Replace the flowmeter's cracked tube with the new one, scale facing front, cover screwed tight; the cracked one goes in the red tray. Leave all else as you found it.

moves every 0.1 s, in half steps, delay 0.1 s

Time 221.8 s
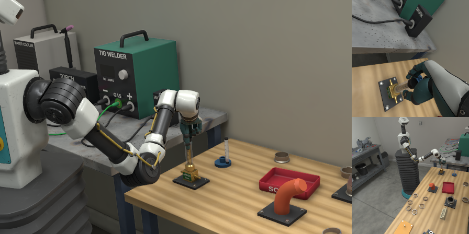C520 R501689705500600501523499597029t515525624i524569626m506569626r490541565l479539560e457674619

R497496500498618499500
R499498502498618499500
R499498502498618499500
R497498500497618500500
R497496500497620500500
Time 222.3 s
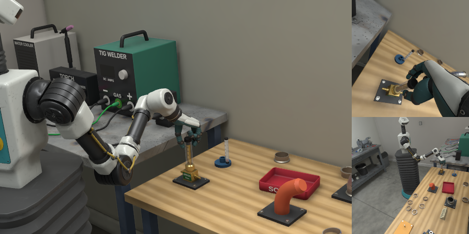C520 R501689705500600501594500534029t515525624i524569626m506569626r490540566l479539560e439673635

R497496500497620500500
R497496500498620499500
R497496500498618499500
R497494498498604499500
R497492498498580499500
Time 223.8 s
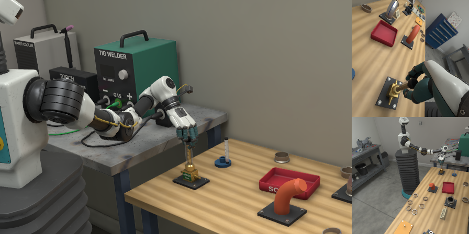C520 R501689705500600500560500420021t515528625i524563626m506564626r490540566l479539560e444649657

R496498499500480500500t500502499i500498499m500497499
R497496500500466500500t500508498i499497498m500495498r500500499l500500499
R497498500500436500500t500513497i499495498m500493498r500500497l501500497
R494496501500406500500i499494498
R496496499500388500500m500493497r500500497l501500497
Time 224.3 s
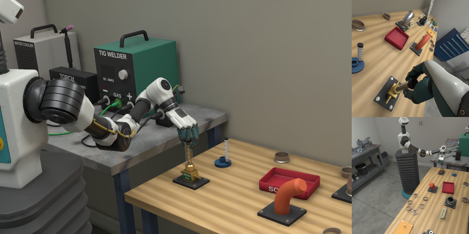C520 R501689705500600500587500451018t516529624i524562625m507563626r490540563l479539557e440660650

R496496499500380500500t500513497i499493498m499492497r500500497
R496496499500380500500t500514496i499492497l500500498
R496496499501380498500t500515496m500492497r499500497l500500498
R497496498501380498500l500500498
R497496498500382500500r500501497l500501498
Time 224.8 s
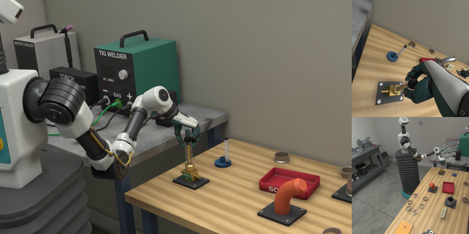C520 R501689705500600500588500547018t516529624i524561625m507563626r490540559l479539554e441674631

R497496498500380500500
R497496498500380500500
R497496498502380501500i498493498m499492497r499501499l500501499
R497496498500380503500
R497496498499380502500
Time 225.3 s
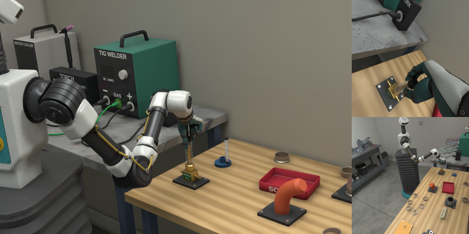C520 R501689705501600500517500599018t516529624i524561625m506563626r490542557l478541552e457673619

R498496496499380502500r500501499l500501499
R500496497500380503500
R500496497500384503500
R500496497502394501500
R498496499500406500500
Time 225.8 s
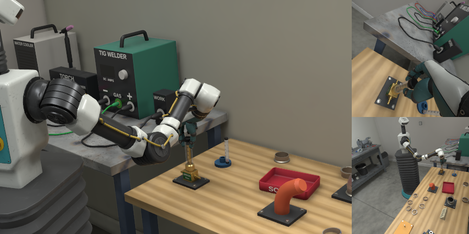C520 R501689704500600500422500562018t516529624i523562625m506562625r490542556l478542551e472655632

R498496499500418500500
R497492498498432499500
R497488498498446499500t497515495i499491497
R497488498498468499500
R497488498498486499500
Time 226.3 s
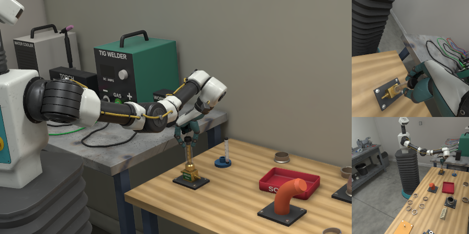C520 R501689704500600501401500516018t517530624i524562625m506562626r490542556l478542551e471640647

hold
hold
R495490496498502499500t498512496i499493498m500493497
R494492498500504500500t499504499i500497499m500497499
R495494496500508500500t500499500i500501500m500501500
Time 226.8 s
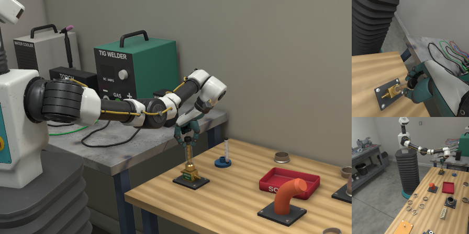C520 R501689704500600500401500514018t516529624i524562625m506563626r490542556l478542551e470637649

R497496498500512500500t500498500i500503500m500503500
R497498498500520500500t500496500i500505500m500505500
R497500498500532500500t500496500i500506500m500505500r500498503l500500502
R495502496498554499500t499498500m500503500r500498506l501498505
R495498496500572500500m500501499r500498506l501497504
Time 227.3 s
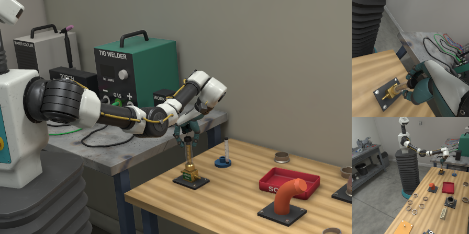C520 R501689705500600500407500537030t516524624i524569625m506569626r490541559l478541553e471647641

R495498496500584500500i499500500r500500502l501498504
R497496498500598500500r500500502l500500503
R496496499500612500500r500500502
R494496501502618501500l500500502
R493496502502618501500r500500502
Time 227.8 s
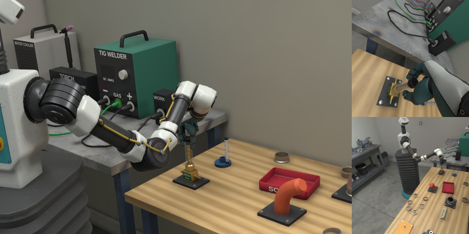C520 R501689704500600499456501590030t515524624i523569625m506569625r490540563l478540558e471662624

R495496504500618500500r500500502
R498496503500620500500r500500502
R499498502501620498500
R497498500500618497500
R497496500498616499500
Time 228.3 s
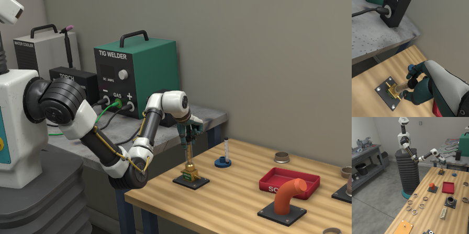C520 R501689705500600501560499580030t515524624i523569625m506569625r490540566l478539559e450675623

R497496500497618500500
R497498500497618500500
R497498500496620499500
R499496502496618499500
R497496500498618499500
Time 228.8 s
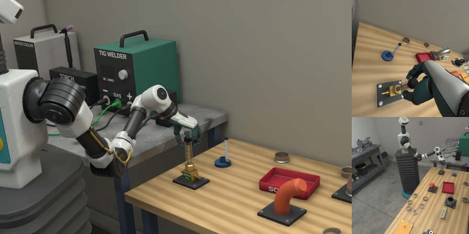C520 R501689705499600501600501504030t515524624i523569625m506569625r490540566l478539559e438671637

R498494499498620499500
R497494498498610499500
R498492499498586499500
R497496498500554500500
R497496498500526500500
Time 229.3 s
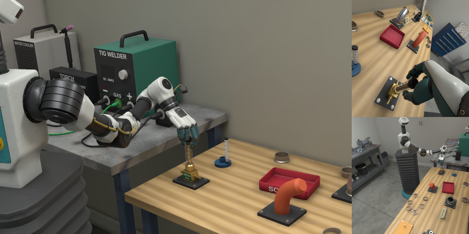C520 R501689705500600500568500427030t515524624i523569625m506569625r490540566l478539559e442654654

hold
hold
hold
R498496499500498500500t500503500i500497500m500498500
R498496499500496500500t500505500i500495500m500495500
R498496499500492500500t500505500i500495500
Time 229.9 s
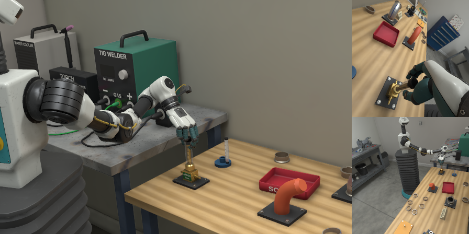C520 R501689705500600500563500422028t515525624i523568625m506568625r490540566l478539559e443650656

R497496498500490500500t500505500i500495500m500495500
R497496498500480500500t500499500i500495500m501500500
R496496499500464500500t500501500i500499500m500499500
R496498499502434501500t500508498i500497499m500497499r500500499
R494498501502404501500t500515496i499495498m500494498r500500497l501500497
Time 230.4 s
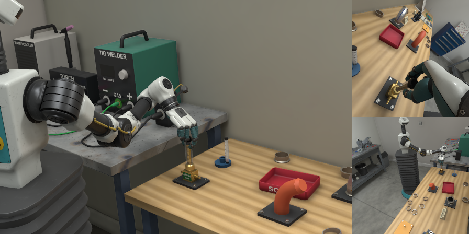C520 R501689705500600500573500432021t516527625i524562626m506564625r490540566l478539559e442654654

R496496499501388498500t500517495i499492497m500492497
R497496498501382498500r500500497
R497496498500382500500i499492498m500492497r500500497l501501498
R497496498500382500500t500513496i499493498m500493497l501501498
R497496498501382498500t500515496r500500497l500500498
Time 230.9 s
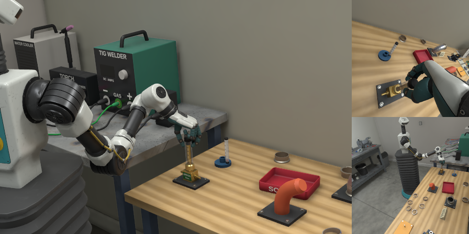C520 R501689705499600500599501515018t516530624i524562625m506563625r490540562l479540556e438671637

R497496498501382498500t500516495i499492497m499492497l500500498
R497496498500382500500r500501497l500500498
R497496498500382500500l500501498
R497496498500382500500
R497496498500382503500i498493498r500501498l500501499
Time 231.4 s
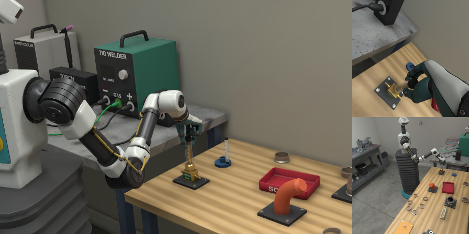C520 R500689705501600500542500591017t516530624i524562625m506563625r490541558l479540552e454674621

R498496499500382503500
R498496499500382503500
R498496499499382502500t499516495r499502499l500501499
R498496499499384502500
R498496499499394502500
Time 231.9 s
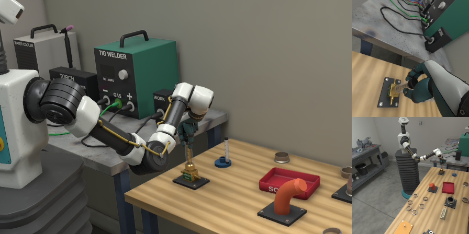C520 R501689704501600500447501585017t516530624i523562625m506563625r490542556l478542551e471662624

R497496498499406502500
R497494498499418502500
R497490498499434502500
R495486496499450502500
R494486498500472500500t497515495
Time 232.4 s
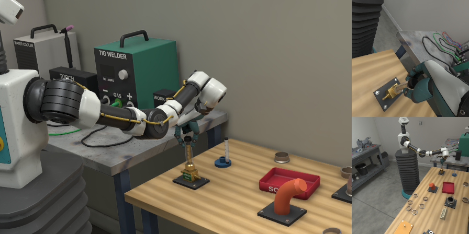C520 R501689704500600500402500522017t516530624i523562625m506563625r490543556l478542551e471639647

R494488498
R494488498498498499500
hold
R494488498
hold
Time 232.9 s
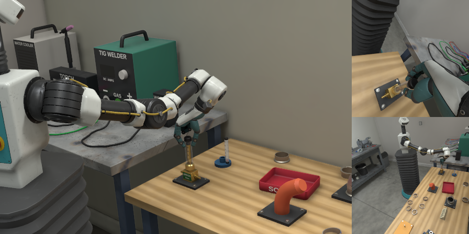C520 R501688704500600500401500513018t516530624i523562625m506563625r490543556l478542551e470637649

hold
Rt498515496m500493497
R494490498500502500500t499507498i500496499m500497499
R494492498500504500500t500499500i500501500m500501500
R497494498500508500500t500498500i500503500m500502500
R497496498498510499500t500497500i500505500m500504500
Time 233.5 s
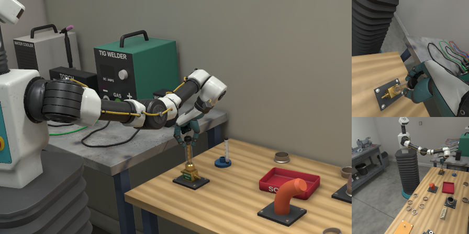C520 R501688704500600500401500515021t516527625i524563625m506564625r490543556l478542551e470638648

R497498498498520499500t499497500i500504500m500504500
R496500495500534500500
R499502494500556500500t500499500i500502500m500502500r500498504l500498503
R498500496500574500500r500499504l500499503
R497496498500588500500r500498507l501497504
